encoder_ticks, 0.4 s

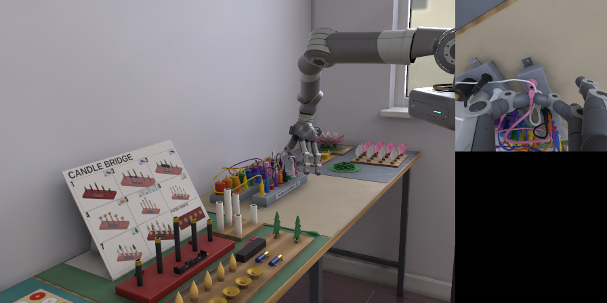R joints 36 85 -56 75 -72 -79 -24, 357 -577 77, 21 7 -97, -43 90 -3, 5, tips 0 -15 156, 30 94 177, 0 14 160, -30 96 176. Torso joints 917. Base. Camera 798 1182 570, -9 -97 -23, -99 10 -4
2462,3011,1408,2900,1233,1146,1777,5,0,-15,156,30,94,177,0,14,160,-30,96,176,917,0,0,2048

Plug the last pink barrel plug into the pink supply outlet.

2468,3031,1416,2881,1235,1158,1779,0,0,4,145,30,94,177,0,-20,136,-30,95,176,916,0,0,2048
